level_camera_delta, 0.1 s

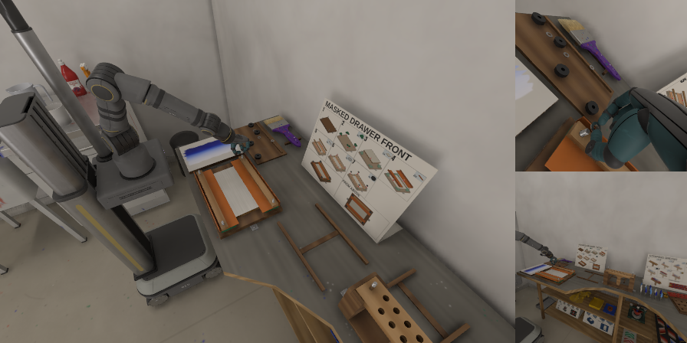R -97 631 743, 1 100 0, 89 -1 45, 3, tips 14 27 90, 15 50 92, 5 36 56. Base. Camera 703, -4 71 71, 100 5 0

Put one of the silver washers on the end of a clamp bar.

R501505500500500500497t500502499i500498499m500500500 B500500500
